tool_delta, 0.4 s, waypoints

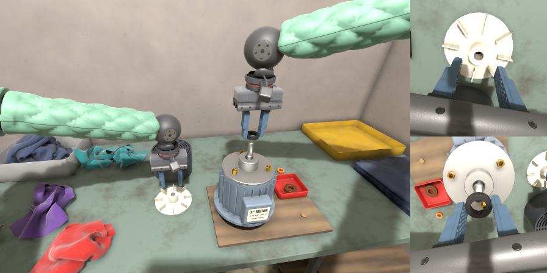R 129 262 474, 0 100 0, -99 0 -13, 35. L -114 481 512, 0 100 0, -99 0 -14, 46. Camera 567, 0 50 86, 100 0 0

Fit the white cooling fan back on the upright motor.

R499500524500500500466 L499500537
